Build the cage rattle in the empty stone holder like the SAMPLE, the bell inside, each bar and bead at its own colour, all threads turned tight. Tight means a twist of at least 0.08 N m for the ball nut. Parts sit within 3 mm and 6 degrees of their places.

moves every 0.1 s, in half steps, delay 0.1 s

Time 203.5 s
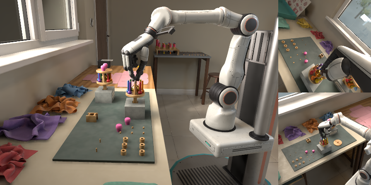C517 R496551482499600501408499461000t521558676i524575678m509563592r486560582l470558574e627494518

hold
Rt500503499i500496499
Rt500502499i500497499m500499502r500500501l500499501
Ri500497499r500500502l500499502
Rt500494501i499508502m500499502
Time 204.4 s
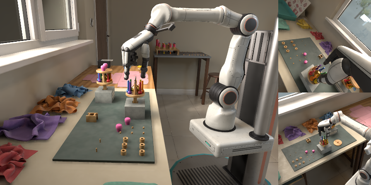C517 R496549482499600501408500461050t520517681i520617683m509562599r486558586l469557578e626494518

Rt501478496m500500503r499501504l501498504
Rt500489497i501513497m500500503r499500503
Ri500514496m500499503r500499502l501500502
hold
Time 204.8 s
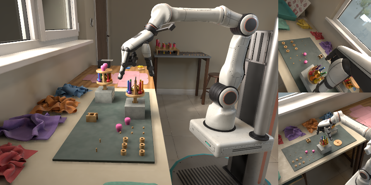C517 R496548482499600501408500461095t522486676i522641679m509562604r485559592l470555583e626494518

Rr500499501l500501502
Rr500499501
Ri500501500
hold
hold
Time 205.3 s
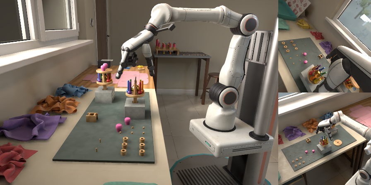C517 R496548482499600501408500461099t522484675i521648676m509562605r486557594l470555585e626494518

R501496509500508500500t500510501i500496501
R501494516500516500500t500515502i500491502
R503500527500526500500t500516501i500486501
R502512535500532500500t500513500i500486500
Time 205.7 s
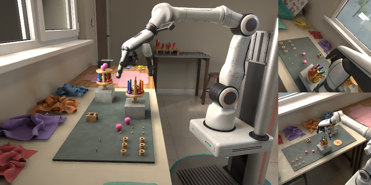C517 R496548484499600501406500467087t522494676i522643678m509562605r486557594l470555585e627494518

R504520538500534500500t500511500i500489500
R502524539502534499500t500512500i500488500
R503526541503536501500t500513500i500487500
R502526539503538501500t500510498i500488500
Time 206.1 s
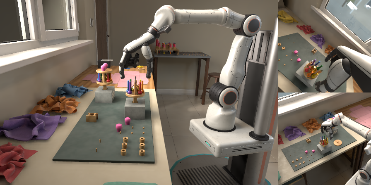C517 R497552492500600500400500491062t522511677i522625678m509562605r486557594l470555585e631495519

R504528538503538501500t500508494i500488490
R503528537502536499500t500508488i501488484
R503530537502536499500t500508485i502489481
R503530537502538499500t500503492i502490489
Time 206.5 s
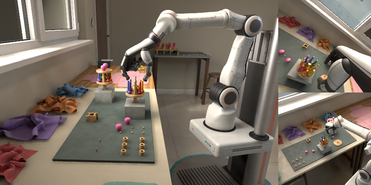C517 R497558500500600500402500519038t522525670i522606668m509562605r486557594l470555585e632495520

R503530537503538501500t501505490i501490495
R503530537503536501500t502510493i501494499
R504532535502536499500t502511495i501495500
R503532534502536499500t501508499i500496500
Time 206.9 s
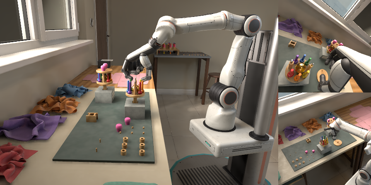C517 R498564508499600500411499545023t523534656i524594656m509562605r486557594l470555585e631495520

R503534534502538499500t500505500
R503534534503538498500t500501500i500498500
R503534534503536498500t500501500
R502534532502536499500t500498500
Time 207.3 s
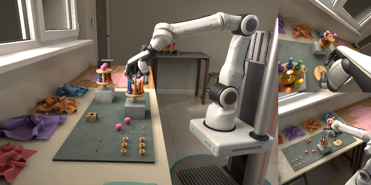C517 R498571515500600500427500568013t524542655i524591657m509562605r486557594l470555585e626494519

R502536532502538499500t500501499i500496499m500500498r500500498l501500498
R503536529502536499500t501500500i500499500m500500501r500500501l501500500
R502534525502534499500t501503499i501497499m500500499r500500499l500500499
R502534521502530499500t500502500i500501500m500500502r500500501l500500501
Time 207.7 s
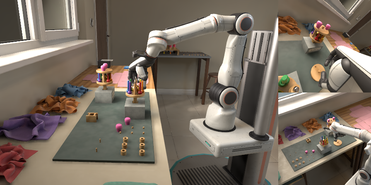C517 R499579522500600500448500585012t524542654i525589656m509562604r486557593l470555584e619493517

R501534512502522499500
R501532504502512499500
R501520502
hold
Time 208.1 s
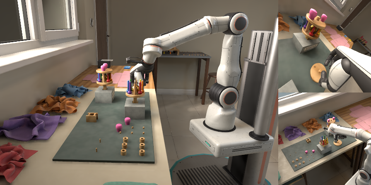C517 R499586525501600501463500593010t524544654i525590656m509561606r486557594l470555585e613493516

hold
hold
R500514500
R499530498498500501500
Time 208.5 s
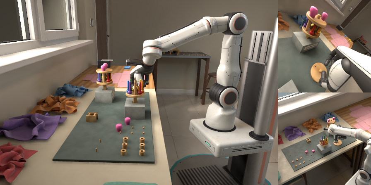C517 R499587525501600501463499593010t524544654i525590656m509561606r486557594l470555585e612493516

R502536499
R501528502
R501516502
hold
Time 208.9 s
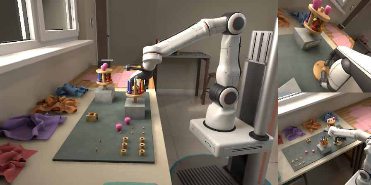C517 R499594524500600500463500593010t524544654i525590656m509561606r486557594l470555585e610493515

hold
R500498500t500502500i500497500
Rt500504500i500495500
hold
Rt500503500i501495500
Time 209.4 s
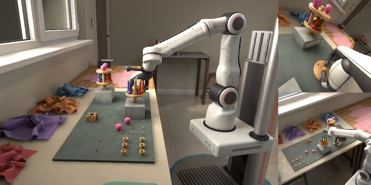C517 R499594524500600500463500593007t524546654i525587657m509561606r486557594l470555585e610493515

Rt500502500i501495500
Rt500502500i501495500
Rt500503500i500495500
Rt500499500i500499499
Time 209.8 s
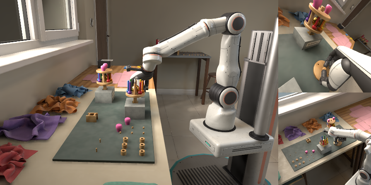C517 R499594524500600500463500593002t524549654i526582657m509561606r486557594l470555585e610493515

Rt500502499i500497498m500500498r500500499l500500499
Rt501505498i501495497m500500495r500500496l501500496
Rt501507497i501494497
Rm500500495r500500496l501501496
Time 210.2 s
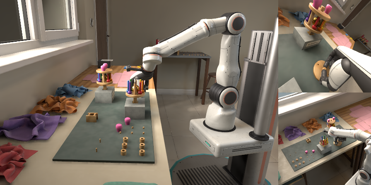C517 R499594524500600500463500593000t524550654i526580656m509562602r486557591l470555582e610493515

Rt501507497i501493497m500500495r500500496l501501496
Rm500500496r500501496
Rm500500496r500501496l500501497
R500496500m500500496r500501496l500501497
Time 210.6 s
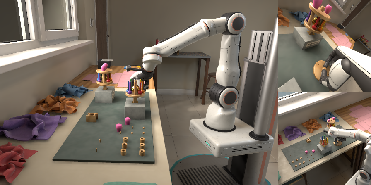C517 R499594524500600500463500593000t525550654i526579656m509562596r486557586l470557578e610493515

R500482500m500500496r500501496l500501497
R503464501m500501496r499501496l500501497
R503456501500496500500
R500454500500492500500m500502498r499502498l500501498
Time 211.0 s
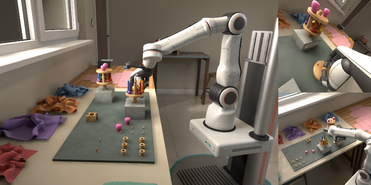C517 R499589524500600500463500593000t524550654i526579656m509562591r486559581l469558574e611493515

R499454496500484500500
R499446488500474500500
R499440481500466500500
R498436475500464500500
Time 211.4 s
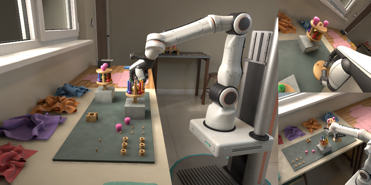C517 R499579523500600501449500586000t524550654i526579656m509564590r485560580l469559572e618493517

R498438472500462500500
R498440468497462499500
R498440465497462499500
R499440462498462501500
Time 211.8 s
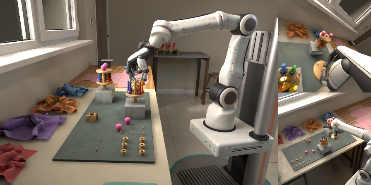C517 R498566516501600501427500568000t524550654i526579656m509564589r485560580l469559572e626494518

R498442461498462501500
R497444459498462501500
R496444455498462501500
R497446456497464499500
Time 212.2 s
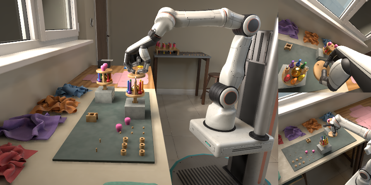C517 R497553507500600502410500544000t524550654i526579656m509564589r485560580l469559572e630494520

R497448456497462499500
R497450452497462499500
R497452449498462501500
R496456447498464501500
